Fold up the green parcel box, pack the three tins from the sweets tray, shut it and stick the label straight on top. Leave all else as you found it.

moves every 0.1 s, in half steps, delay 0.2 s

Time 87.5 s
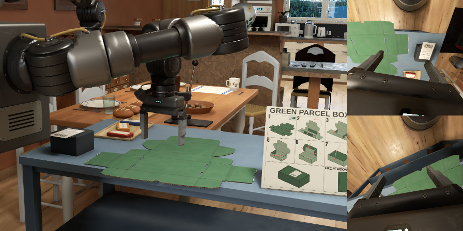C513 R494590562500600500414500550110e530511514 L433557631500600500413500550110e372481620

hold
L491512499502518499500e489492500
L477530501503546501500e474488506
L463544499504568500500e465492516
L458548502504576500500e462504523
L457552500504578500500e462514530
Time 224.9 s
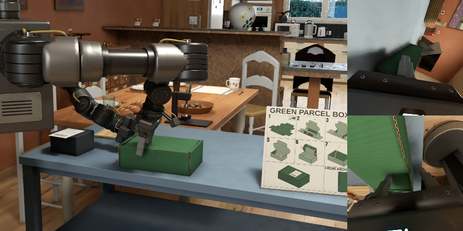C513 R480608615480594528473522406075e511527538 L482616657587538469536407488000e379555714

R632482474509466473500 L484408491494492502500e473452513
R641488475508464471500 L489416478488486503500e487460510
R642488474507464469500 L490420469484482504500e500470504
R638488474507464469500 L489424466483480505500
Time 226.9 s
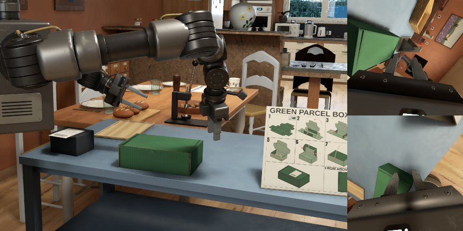C513 R534597604504595532532530410036e513514525 L476580649591537480540409511036e377540717

R496496500 L495498498 B466499538
L489494498501498497500 B453497558
R486492503 L486494501 B444495569
R491494504499498498500 L488496503 B439494572
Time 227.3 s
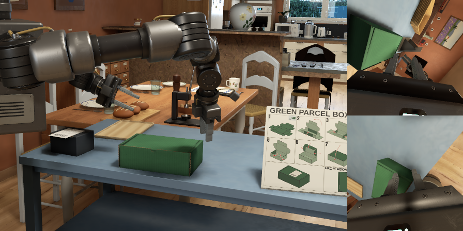C513 R521597609501594533537530412036e504514528 L459580650592538486539409514036e355540712

R501500502 B435494572
B437494567
B441494561
B451495551
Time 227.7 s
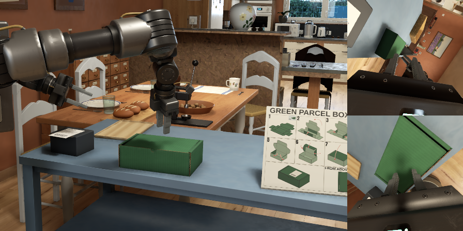C513 R485597622496595532554529421036e484514540 L417580651593537504535409521036e304541692

L503502501 B463496536
R507504502 B477497520
R511508500
R512506497501502502500 L511504502
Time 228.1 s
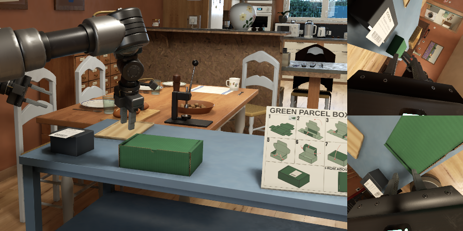C513 R460596627492595532563529428036e471514546 L390580648592536515532408524036e274541675

R506504500
hold
L495498498
hold
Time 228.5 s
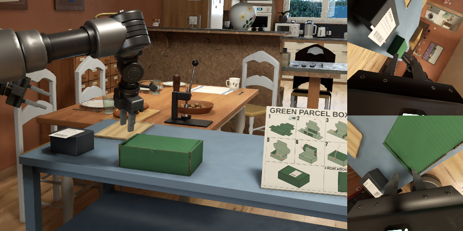C513 R462597626492594532562530427036e471514544 L392580647592537515533409524036e275541675

hold
hold
R546496508503488490500 L502522489496494500500 B500500500
R588492515508478482500 L502544478490488497500
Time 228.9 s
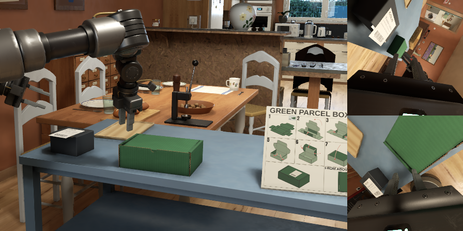C513 R462597626492594532562530427036e471514544 L391580647592537515533409524036e275541675

R619488520509470475500 L501560470486486497500
R621490519509468475500 L504560473487484494500
R624488520509468473500 L504562471487484494500
R622488521509468473500 L502564471487484494500
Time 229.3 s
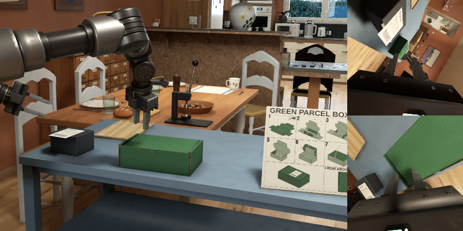C513 R480595629499593536577524440036e470514545 L392589643591536519529410533036e279555674

R620488522506470472500 L502562478488484496500
R620490522506470472500 L505562485488484496500e521588462
R615490519505474474500 L511556506
R610494517505476474500 L517550526
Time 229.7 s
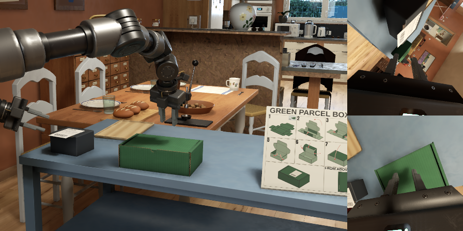C513 R503593633507591540590511459036e467516551 L392601638590536525523413544036e283575666

R579494514503482480500 L514534529499498498500
R540496508502490489500e474546532 L507518517
Re488520513
hold
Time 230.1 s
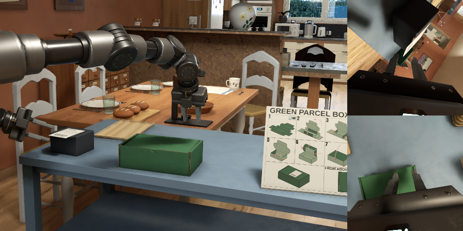C513 R519592636513589543596500471036e460527560 L395609642590535527520413546036e284576666

R500500500500500500500
R500502500
hold
hold
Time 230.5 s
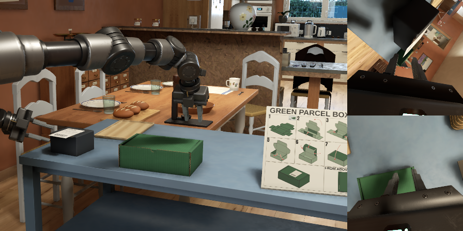C513 R519591636513589543596500471036e459528560 L395608642590535527520413546036e284576666

hold
hold
hold
R500498500
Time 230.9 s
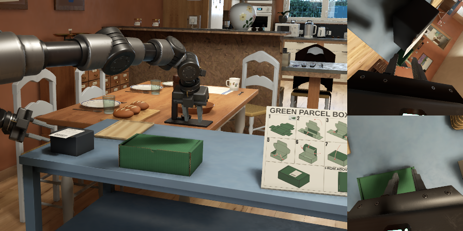C513 R519591635513589543596500471036e459527560 L395608642590535527520413546036e284576666

hold
L497498499
hold
hold
L508502516
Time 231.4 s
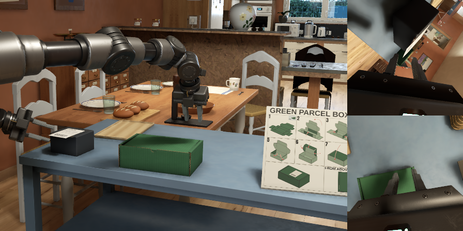C513 R519591635513589543596500471036e460527560 L394608642590535527520413546036e284576666

L514504531
L518504540
L516502535500500500464
L509500522
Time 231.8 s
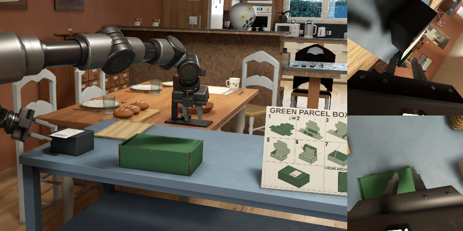C513 R519591636513589543596500471036e460527560 L397609647590535527520413546036e284573668

L504498509
L500498500
L499496498
hold
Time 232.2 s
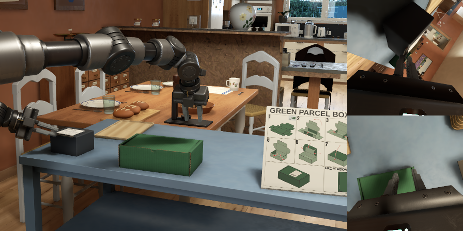C513 R519591636513589543596500471036e460527560 L398608650590535527520413546000e284570669

L499498496
hold
hold
L497444493502502499500
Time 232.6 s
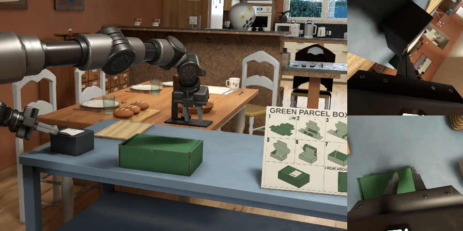C513 R519591636513589543596500471036e460527560 L398608650590535527520413546000e284570669

L500394485506502498500e504456520
L527376475513500495500e538480515
L561408463519498493500e585534497
L602454458517496493500e629578473
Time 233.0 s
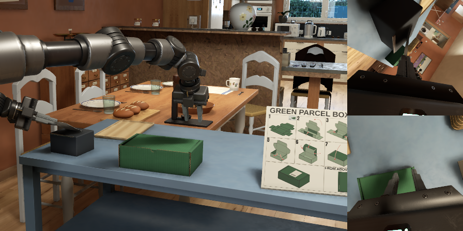C513 R519591635513589543596500471036e460527560 L399594647590533528519411542000e286565671

L628490460513494495500e650588454
L644510461511494496500e657580441
L645516458511494496500e654564433
L645516458511494496500e649544431
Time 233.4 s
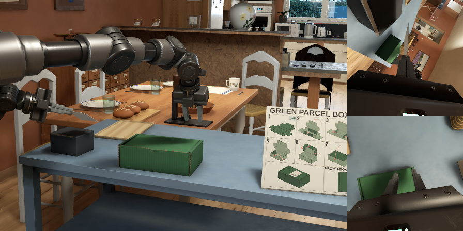C513 R519591636513589543596500471036e460527560 L420589640591527533515407534000e311579665

L643516459509494496500e639528428
L645514458509494496500e633516424
L643514459509494496500e625508419
L645514458509494496500e621502409
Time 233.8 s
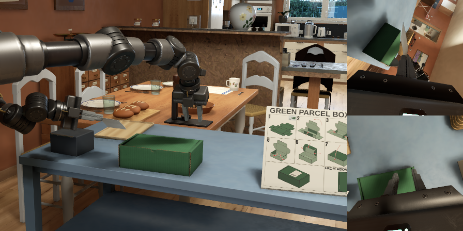C513 R519591636513589543596500471036e460527560 L447591632590522538511405528000e338585652

L645516458509494496500e616496401
L642516457509494496500e612490392
L633516461509494496500
L589510474
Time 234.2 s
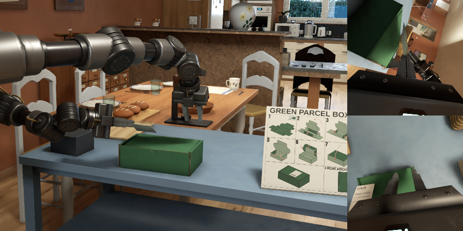C513 R519591635513589543596500471036e460527560 L475594624589517543508403522000e360585633

L538506487
L504502499
L496500501500500500500
hold
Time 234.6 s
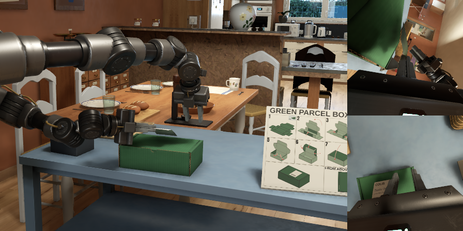C513 R519591635513589543596500471036e460527560 L486595620588515545506402520000e368583623

hold
R469512508 L501520497
R434522517 L499536498
R409526525 L499548498
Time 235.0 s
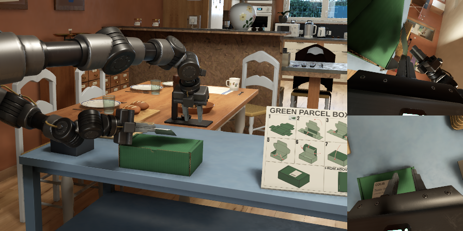C513 R518592636513589543596500471036e460527560 L486596620588515545506402520000e368583623

R410526522 L499542496
R424536519 L499536496
R439548515500500500500 L499528498
R459554510 L500516500
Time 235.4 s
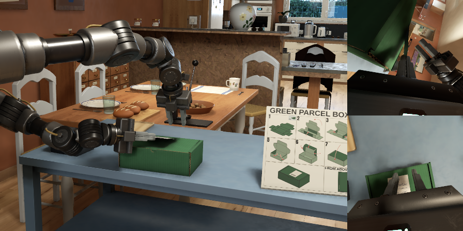C513 R502597640513589544596500471036e464522555 L486604620588515545506402520000e368587619

R475550508
R488544503 L500502500
R496536500
R500522500
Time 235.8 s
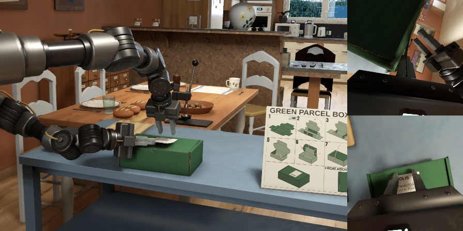C513 R496607642513589543596500471036e464527556 L486607620588515545506402520000e368587618

hold
L499500498
hold
hold
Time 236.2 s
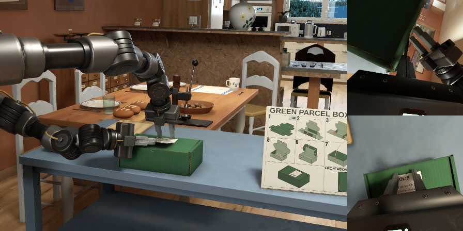C513 R496609642513589544596500471036e464529556 L486606620588515545506402520000e368587618

L499498498500500500514
hold
L499496498
hold
L499498498
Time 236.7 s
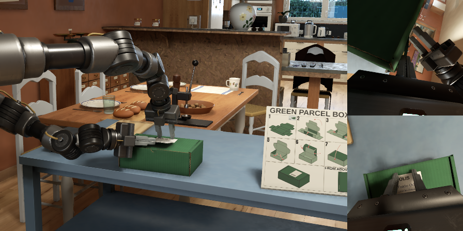C513 R496609642513589544596500471036e464529556 L486606620588515545506402520013e368587618

L498498494
L495498481
L487498462
L480500450
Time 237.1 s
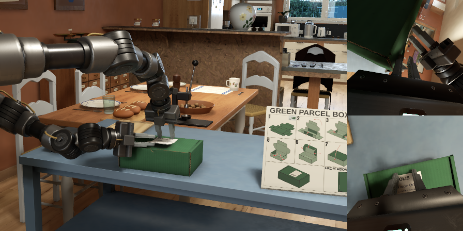C513 R496609642513589544596500471036e464529556 L486605619588515545506402520014e368587618

L477500451
L474508456e500506489
L477514468
L482522486
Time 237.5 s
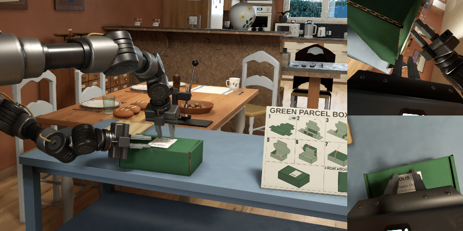C513 R496609642513589544596500471036e464529556 L482605610588515545506402520014e367589616

L490528502
L497524514
R501510497 L501516519
R495512483 L504506516
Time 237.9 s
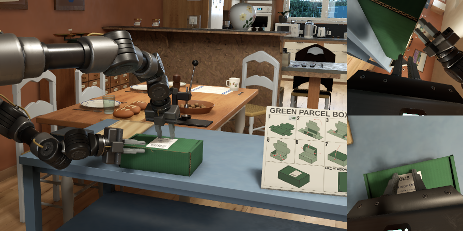C513 R496609642513589544596500471036e464529556 L478609608588515545506402520014e366591615

R491512465e532482462
R487512449e539480451
R486512443
R484512444
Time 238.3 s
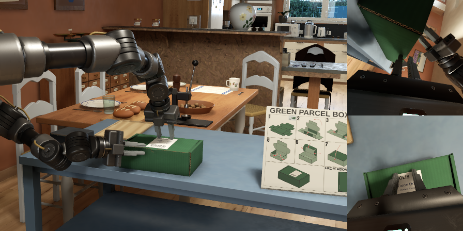C513 R495609639514588545596500471036e468526550 L479610610588515545506402520014e365591616

R483512445 L500500506500498500500
R484512444
R484512444
R486512441
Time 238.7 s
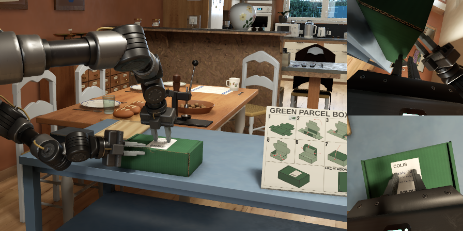C513 R492609630514588545596500471036e475523540 L478610609588515545506402520014e365591616

R485512446
R491512461
R495510481
hold
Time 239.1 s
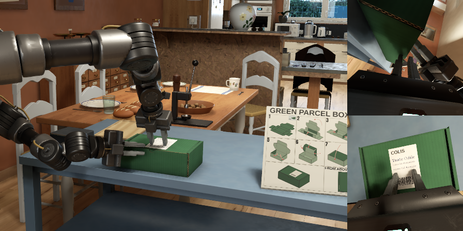C513 R489609621514588545596500471036e479522533 L478610609588515545506402520014e365591616

hold
hold
R519464488498500501524 L489472487502500499540
R540420480 L474444472502500499540
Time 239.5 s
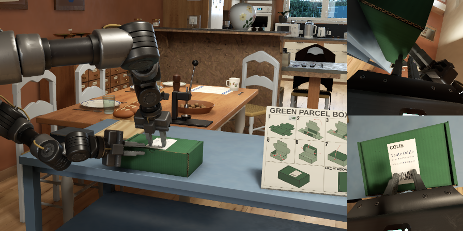C513 R489609619514589544596500471036e479522532 L478610609588515545506402520014e365591615

R573392472 L460420464500500500540
R592400460 L452414471500498500540
R608412453 L451410478500498500527e522460528
R606422458e499458477 L457418483e522466517
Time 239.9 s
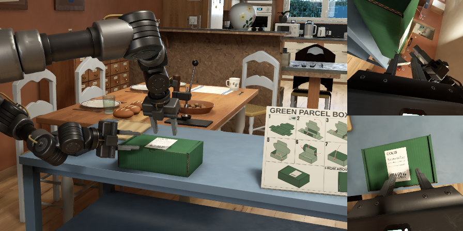C513 R500594614514589544596500471060e480513526 L472598604588515545506402520047e366588619

R573450472 L472446489e515480505
R532474488 L485476495500500500500
L496494500
hold
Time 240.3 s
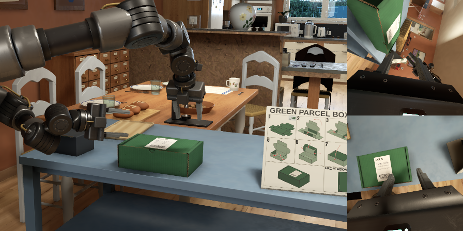C513 R515583608513589544596500471060e480507522 L466587602588515545506402520060e369583622

hold
hold
hold
R498500501
